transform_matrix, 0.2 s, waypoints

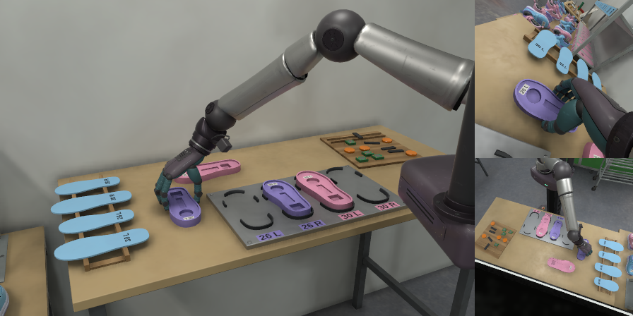R 353 619 21, 0 0 -100, -32 95 0, 60, tips 16 10 125, 21 87 126, 4 83 125, -13 82 122, -28 83 109. Base. Camera -622 520 555, 92 -4 -40, -5 -100 -1
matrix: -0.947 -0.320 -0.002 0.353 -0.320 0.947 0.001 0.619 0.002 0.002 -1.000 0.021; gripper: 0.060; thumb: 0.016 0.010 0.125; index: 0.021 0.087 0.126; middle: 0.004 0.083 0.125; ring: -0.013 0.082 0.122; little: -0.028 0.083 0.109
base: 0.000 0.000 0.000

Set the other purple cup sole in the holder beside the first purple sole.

matrix: -0.948 -0.319 -0.003 0.352 -0.319 0.948 0.002 0.619 0.002 0.003 -1.000 0.021; gripper: 0.044; thumb: 0.016 0.020 0.124; index: 0.021 0.080 0.126; middle: 0.004 0.079 0.124; ring: -0.013 0.080 0.121; little: -0.028 0.081 0.109
